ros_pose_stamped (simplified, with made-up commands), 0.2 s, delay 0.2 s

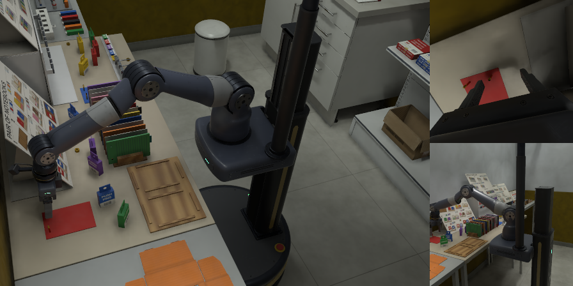R 718 121 38, 12 0 -99, -1 -100 0, 82. Base. Camera 644 1136 1182, -31 -66 -68, -93 36 7
pose: {position: {x: 0.7179, y: 0.1214, z: 0.0380}, orientation: {x: -0.998, y: 0.006, z: -0.062, w: 0.000}}
gripper: {position: 0.0820}
base: {forward: 0.0000, left: 0.0000, turn_left: 0.000}

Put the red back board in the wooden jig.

pose: {position: {x: 0.7310, y: 0.1176, z: 0.0321}, orientation: {x: -0.998, y: 0.006, z: -0.066, w: 0.000}}
base: {forward: 0.0000, left: -0.0001, turn_left: 0.000}
